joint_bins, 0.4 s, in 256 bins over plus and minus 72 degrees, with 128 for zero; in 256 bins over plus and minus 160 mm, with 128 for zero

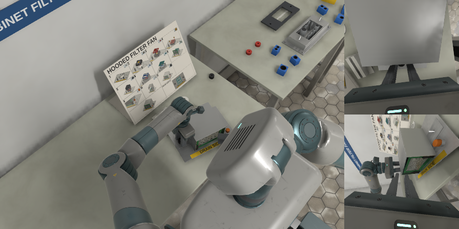R joints -58 35 9 122 -22 23 -34, 298 -313 121, 84 51 -19, -26 7 -96, 21. L joints 55 -14 -92 72 -124 86 -15, 443 -233 23, -1 0 -100, -98 22 1, 30. Torso joints 922. Camera 16 247 1273, 37 -37 -85, -72 -70 -1

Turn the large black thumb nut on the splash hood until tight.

128 128 128 128 128 128 128 42 125 128 132 129 124 131 150 60 128
